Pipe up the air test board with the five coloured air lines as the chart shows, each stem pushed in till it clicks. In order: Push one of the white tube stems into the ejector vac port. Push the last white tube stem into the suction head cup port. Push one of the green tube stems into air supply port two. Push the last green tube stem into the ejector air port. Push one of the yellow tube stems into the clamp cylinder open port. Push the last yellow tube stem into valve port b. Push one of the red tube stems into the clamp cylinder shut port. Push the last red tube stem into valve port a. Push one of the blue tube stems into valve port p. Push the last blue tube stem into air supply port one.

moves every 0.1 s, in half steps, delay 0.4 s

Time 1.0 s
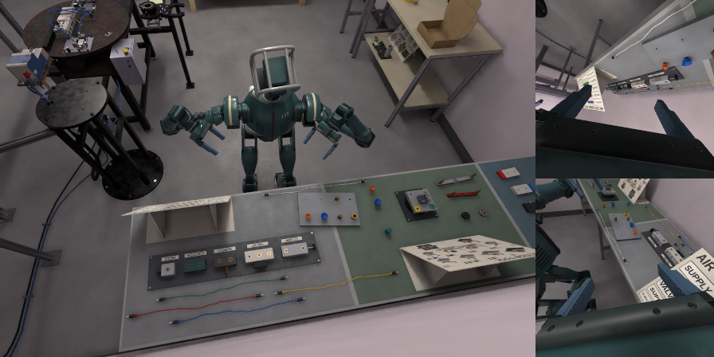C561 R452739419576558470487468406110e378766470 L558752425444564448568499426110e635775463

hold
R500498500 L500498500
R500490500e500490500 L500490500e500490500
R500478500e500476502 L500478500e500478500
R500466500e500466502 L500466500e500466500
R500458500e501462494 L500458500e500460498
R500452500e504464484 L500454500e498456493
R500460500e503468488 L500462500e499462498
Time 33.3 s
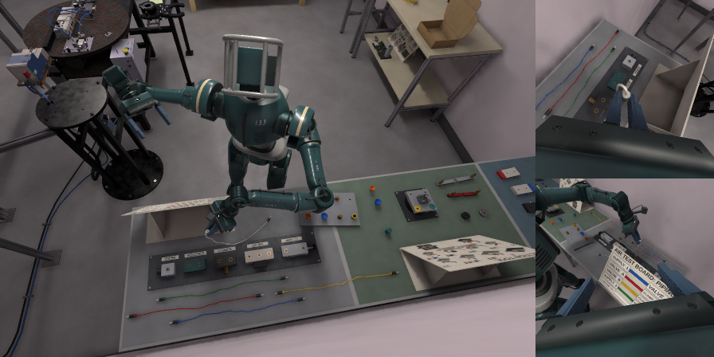C561 R404688398557558441450468420110e358715474 L446747323444576468451500587012e550721348

L450550463496494504500
L448552461496496504500
L443558458496496504500e437520512
L441568456496494504500e430522519
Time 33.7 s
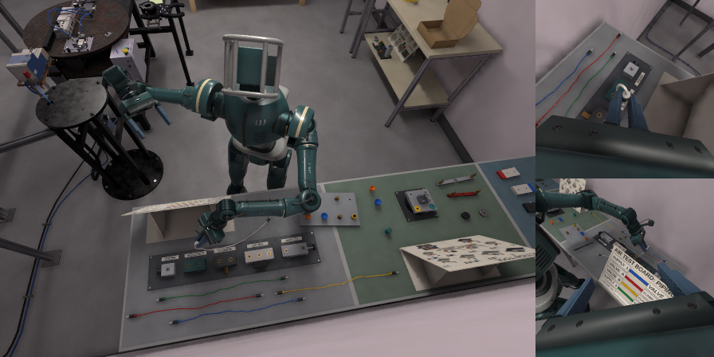C561 R404688398557558441450468420110e358715474 L436757316443575466448500586012e542725348

L443576458496494504500e424528526
L461574472498496504500e442530526
L482566486e466528520
L497540492
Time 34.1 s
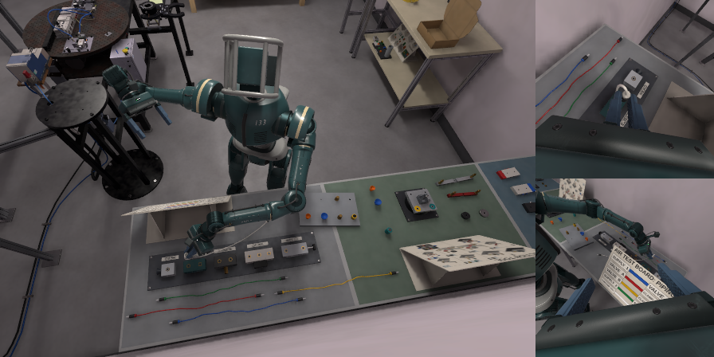C561 R404688398557558441450468420110e358715474 L423769307442572462446500584012e529730350

hold
hold
L500500500500498500500
hold
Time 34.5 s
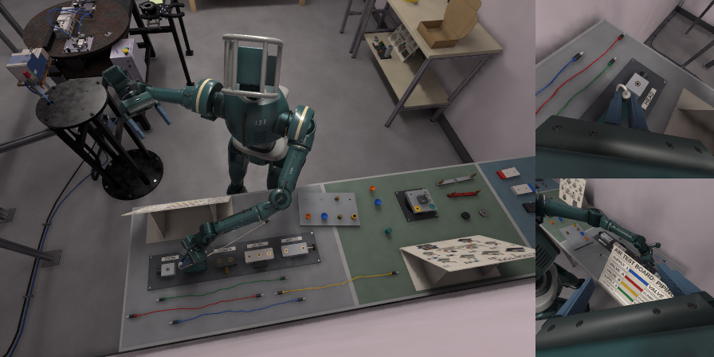C561 R404688398557558441450468420110e358715474 L416784302441571460444500583012e516737355

hold
L507516505
L513534509
L513538507
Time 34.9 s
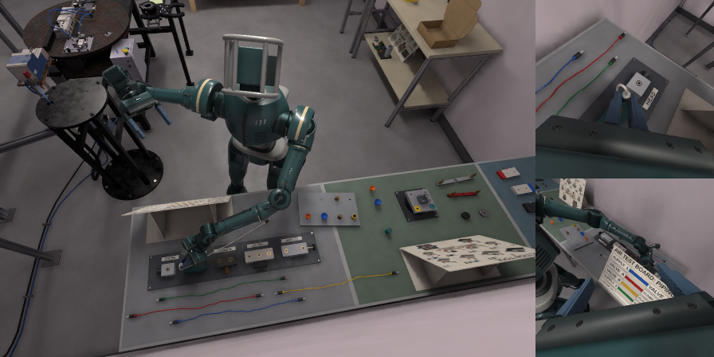C561 R404688398557558441450468420110e358715474 L416784302442571460443500582012e516737355

L504530504
L502518502
hold
hold
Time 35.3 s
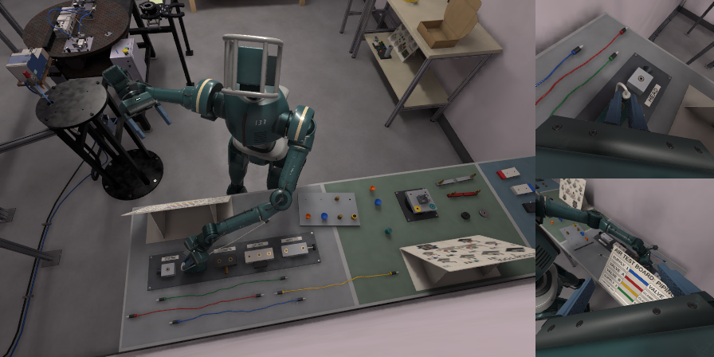C561 R404688398557558441450468420110e358715474 L418789303442571460443500582012e518739356

L500500500
hold
L500504500
L502514502
L504520502
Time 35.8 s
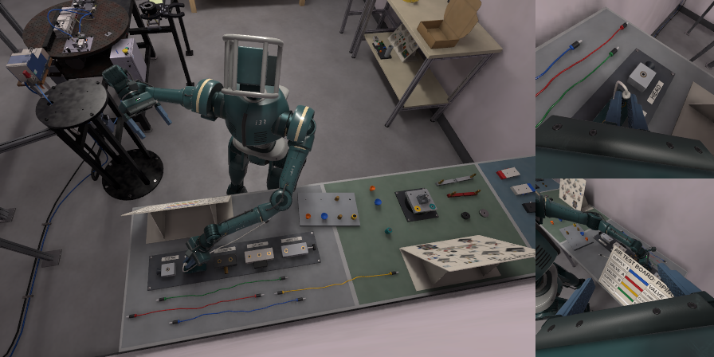C561 R404688398557558441450468420110e358715474 L418792304442571460443500582012e518741356

L504520500
L502514500
hold
L500506498500500498500
hold
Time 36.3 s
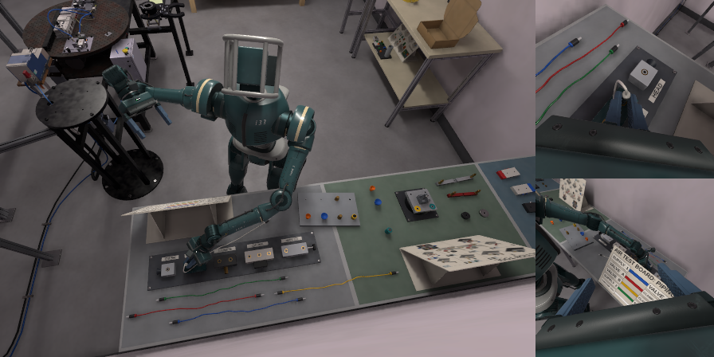C561 R404688398557558441450468420110e358715474 L418795304442570460443500582012e518743357

hold
L502512496
L504522498
L504528498
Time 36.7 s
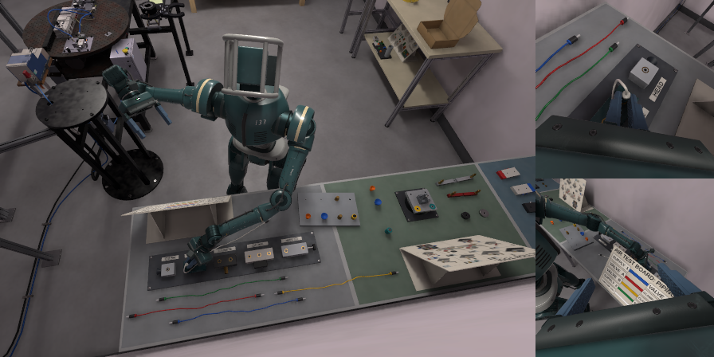C561 R404688398557558441450468420110e358715474 L418796304441570460443500582012e518743357

L504530498
L506532499
L508534499
L510530501
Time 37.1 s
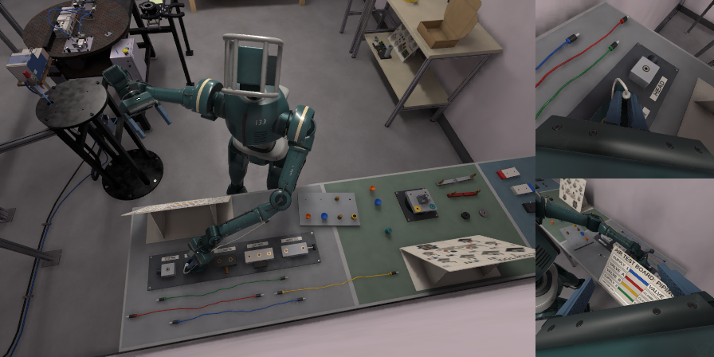C561 R404688398557558441450468420110e358715474 L418797304441570460444500583012e518744358

L510532501
hold
hold
L508522501
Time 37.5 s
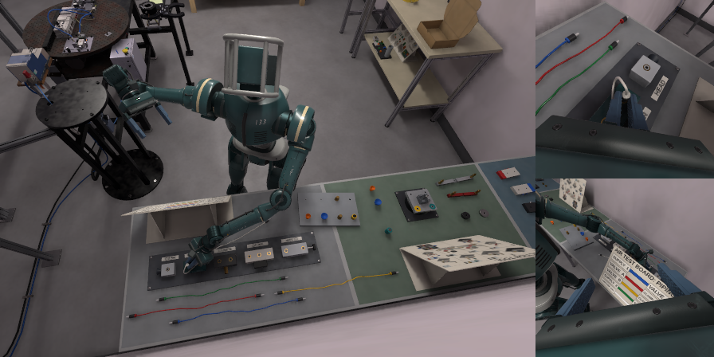C561 R404688399557558441450467420110e358715474 L418799304440569459444500583012e518745358

L506514499
L504504498
L502496496
L502494496
hold
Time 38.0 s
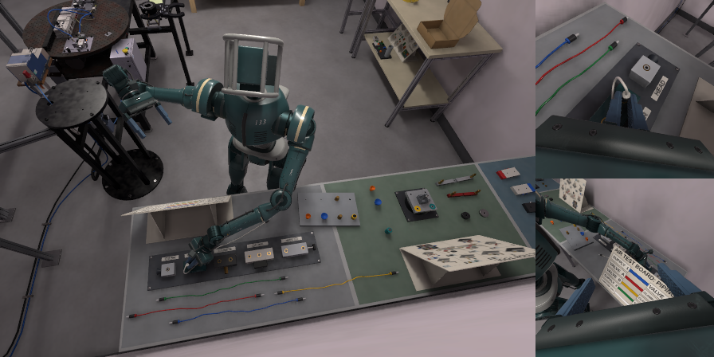C561 R404688398557558441450468420110e358715474 L418799304440568459444500583012e518745358

L502492496
hold
hold
L502496496
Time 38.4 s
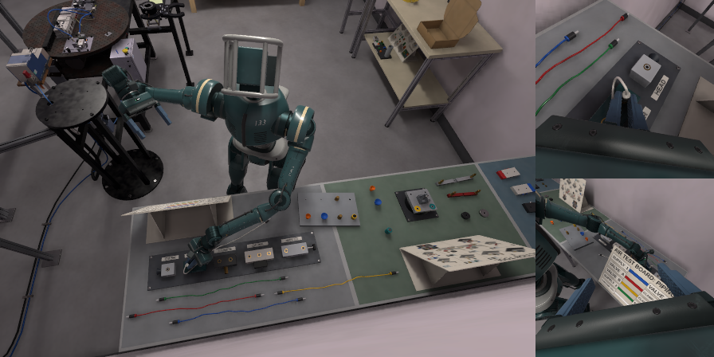C561 R404688398557558441450468420110e358715474 L418799304442571460444500583012e517744358

L502498496498500500515
hold
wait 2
L502496502
L517478512e534490482
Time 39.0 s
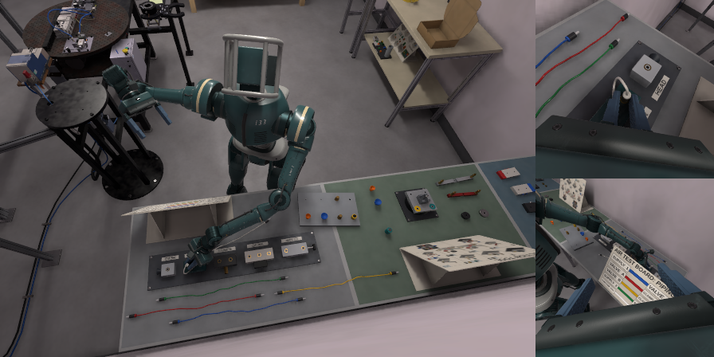C561 R404688398557558441450468420110e358715474 L419798304442571460444500583026e517744358

L532456523
L534436523500500500503
L526420519500500502504
L513420511
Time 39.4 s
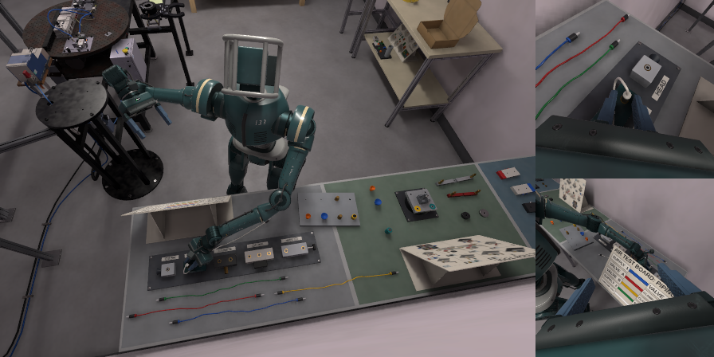C561 R404688398557558441450468420110e358715474 L419797304442571460444500583027e517744358

L502432504502500500500
L498458500
hold
L500498500
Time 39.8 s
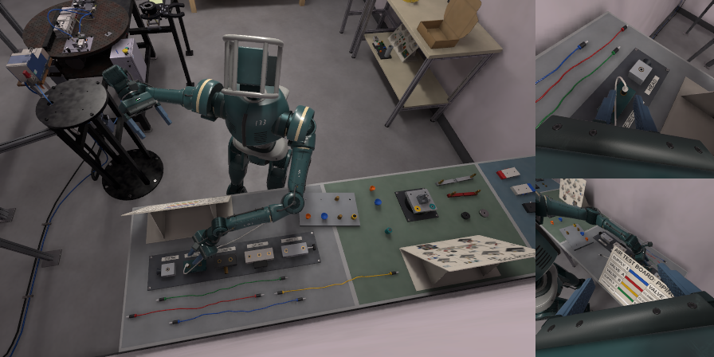C561 R404688398557558441450468420110e358715474 L426783309441570459443500582031e530740353

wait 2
B502496500
B506490500
L498502500 B510483499
B514476499
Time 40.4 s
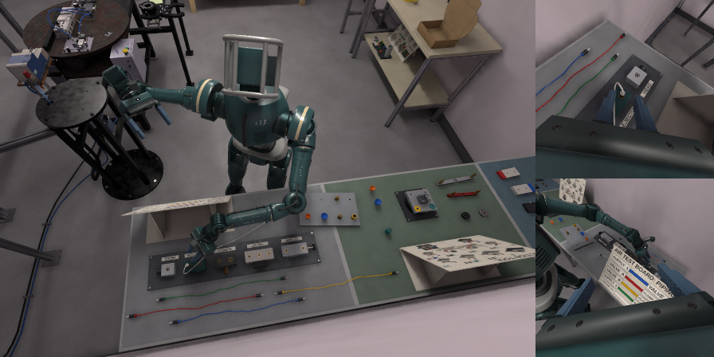C561 R404688398557558441450468420110e358715474 L426776309441570460443500582031e531736351

B517471499
B518468499
B519467498
B519467498
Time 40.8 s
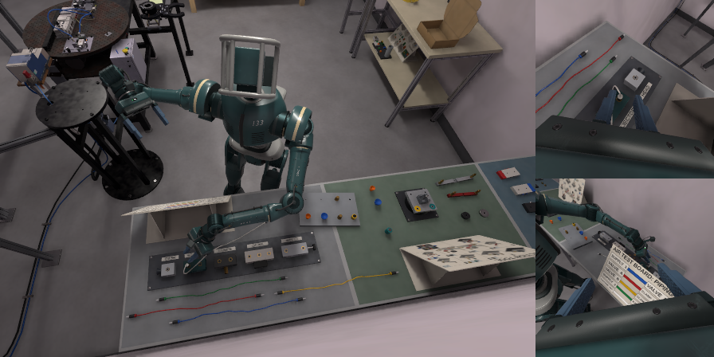C561 R400688397557558441450468420110e353715473 L422775308441570460443500582031e526736350

B518469498
B516473499
B514478499
B510483500
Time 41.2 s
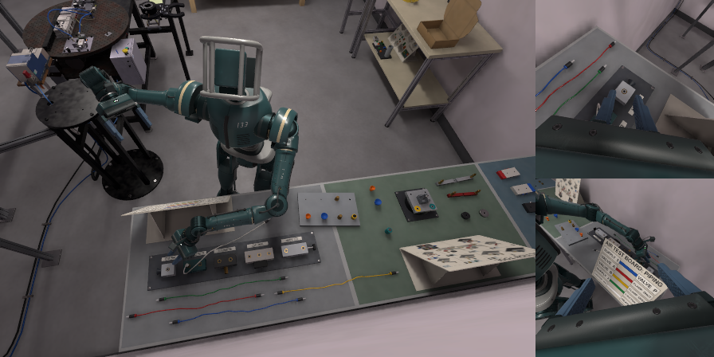C561 R384688395556558441450468420110e338715471 L405776306441570460444500583031e511736347

B505490500
hold
hold
hold
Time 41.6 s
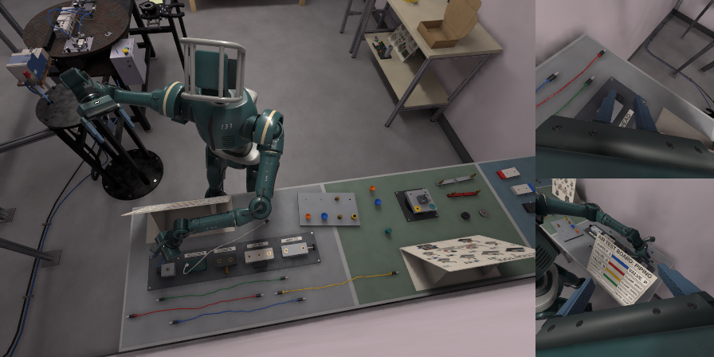C561 R368688393556558441449468420110e322715469 L389776303441571461444500583031e494736344

hold
hold
hold
hold
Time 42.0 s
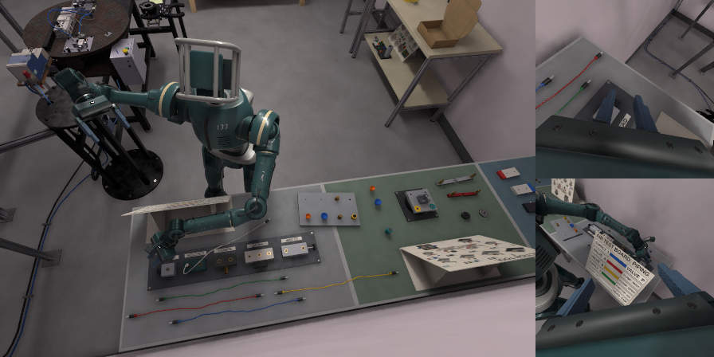C561 R367688393556558441449468420110e321715469 L388776303441570461444500583031e493736344

L502502500
L515510504503500494500
L540528512508500485500e519488494
L575548522515498472500e535476488
L619568535524496459500e553468486
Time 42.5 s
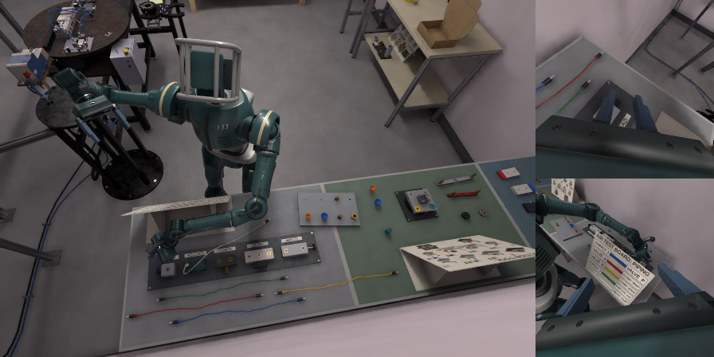C561 R367688392556558441449468420110e321715469 L388776303441570461444500583031e493736344

L661584553534492446500e563462487
L699586568541490437500e571456490
L727574589549488432500e584454497
L746552610555484430500e585454503
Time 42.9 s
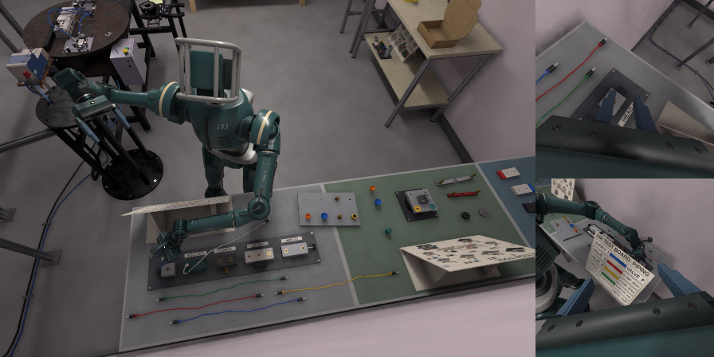C561 R367688393556558441449468420110e321715469 L397781306450579465444501583031e498734343

L746526628561484429500e581456509
L731498639563484433500e580458515
L692474634558484443500e568470519
L650460616551486452500e554478518
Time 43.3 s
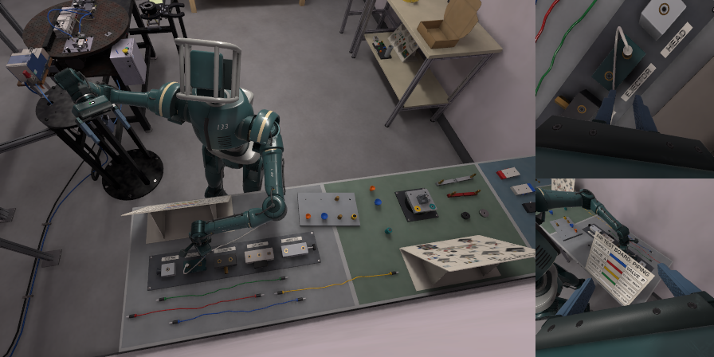C561 R367688392556558441449468420110e321715469 L445800323498600493438504579031e519722342

L607460591542490465500e538482514
L561472558528494479500e523492509
L525486527513496489500e508496503
L507494507506498495500
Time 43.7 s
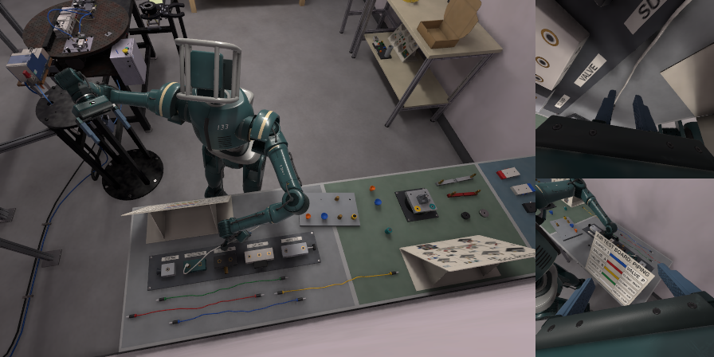C561 R367688392556558441449468420110e321715469 L487800348537588531432503573031e532716345

L500498500
hold
L500502500500500500494
L504514498
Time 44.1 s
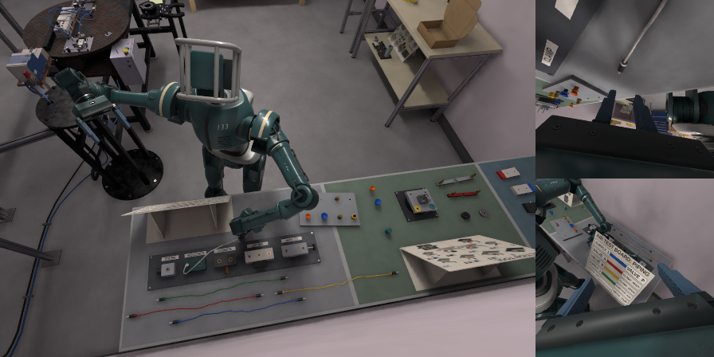C561 R367688392556558441449468420110e321715469 L502793361549571550428500569031e538714347

L509532493500496500500
L515544490
L515548492500496500500
L509544495500496500500
